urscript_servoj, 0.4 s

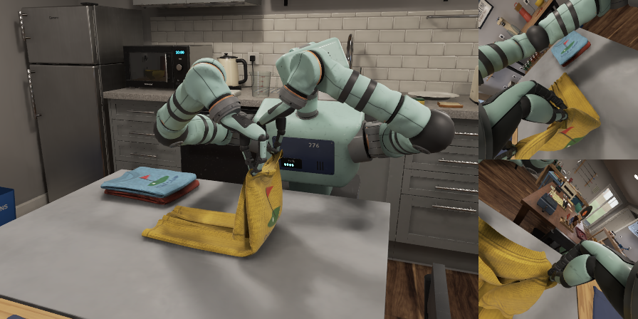R joints 114 42 -45 71 130 -99 15, 629 -5 994, -1 8 -100, 29 96 7, 0, tips 10 34 104, 17 37 104, 3 42 106. L joints 120 49 -51 101 140 -102 35, 479 -7 995, -1 12 -99, -14 98 12, 0, tips 13 -37 105, 19 -48 105, 4 -37 103. Torso joints 69. Base. Camera 1368 236 1242, -90 -33 -28, -35 94 0
servoj([1.9901, 0.7353, -0.7780, 1.2343, 2.2718, -1.7306, 0.2599]) # right
rq_move(255) # right
set_thumb([0.010, 0.034, 0.104]) # right
set_index([0.017, 0.037, 0.104]) # right
set_middle([0.003, 0.042, 0.106]) # right
servoj([2.1019, 0.8602, -0.8855, 1.7595, 2.4385, -1.7858, 0.6150]) # left
rq_move(255) # left
set_thumb([0.013, -0.037, 0.105]) # left
set_index([0.019, -0.048, 0.105]) # left
set_middle([0.004, -0.037, 0.103]) # left
set_torso([0.069])
set_base([0.000, 0.000, 0.0000])

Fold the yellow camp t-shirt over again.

servoj([1.9945, 0.7718, -0.7584, 1.2304, 2.3169, -1.7633, 0.2458]) # right
set_thumb([0.018, 0.068, 0.083]) # right
set_index([0.015, 0.018, 0.091]) # right
set_middle([0.005, 0.026, 0.097]) # right
servoj([2.1595, 0.8084, -0.9093, 1.6963, 2.4502, -1.8065, 0.6295]) # left
set_thumb([0.018, -0.073, 0.082]) # left
set_index([0.016, -0.024, 0.093]) # left
set_middle([0.004, -0.030, 0.098]) # left
set_base([0.000, 0.000, 0.0003])
